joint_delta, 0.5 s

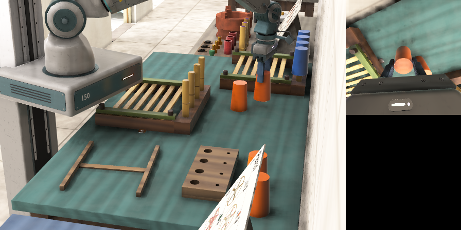R joints -37 65 30 66 -33 56 67, 459 516 888, 0 0 -100, 6 -100 0, 48. Torso joints 599. Base. Camera 1192 -1211 1542, -49 78 -40, 84 54 0

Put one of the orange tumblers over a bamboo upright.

R523359541615528539535494 B500500500
